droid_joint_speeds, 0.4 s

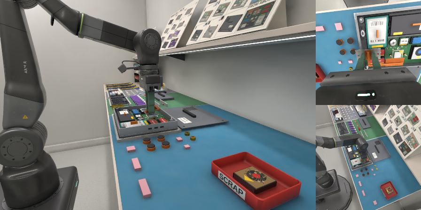R joints -9 15 91 0 74 9, 461 -2 94, 0 -1 -100, -2 100 -1, 19. Torso joints 257. Base. Camera 322 -582 256, 27 93 -24, 96 -29 -3

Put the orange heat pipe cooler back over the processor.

[-0.43, 0.18, -0.22, 0.00, 0.04, 0.43, 0.92, 0.000, 0.000, 0.000, 0.000]
